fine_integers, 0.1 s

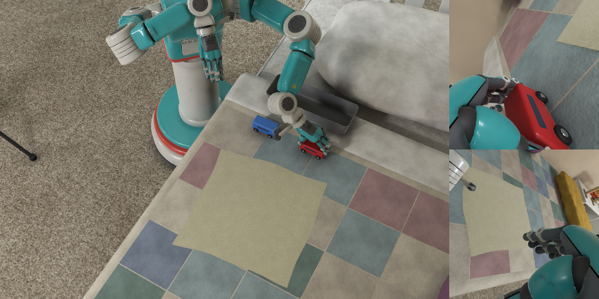R 359 7 248, 0 0 -100, 100 0 0, 63, tips 10 -8 81, 14 69 82, 3 70 83, -8 70 80, -19 69 68. L 524 220 22, 12 13 -98, -69 -70 -17, 63, tips 10 8 81, 14 -72 81, 3 -69 82, -9 -69 80, -18 -64 70. Camera 1257 -160 1308, -52 10 -85, 26 97 -5
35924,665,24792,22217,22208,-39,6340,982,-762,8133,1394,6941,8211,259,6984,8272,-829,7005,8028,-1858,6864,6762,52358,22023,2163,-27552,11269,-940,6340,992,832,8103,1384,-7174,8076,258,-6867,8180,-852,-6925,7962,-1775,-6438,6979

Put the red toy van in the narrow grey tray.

35945,686,24782,22214,22207,-35,6340,982,-761,8133,1394,6941,8211,259,6984,8273,-830,7005,8029,-1858,6863,6762,52394,22067,2106,-27545,11252,-937,5362,1094,-2808,8082,1285,-5087,8452,263,-6152,8201,-842,-6122,8161,-1813,-6626,6862
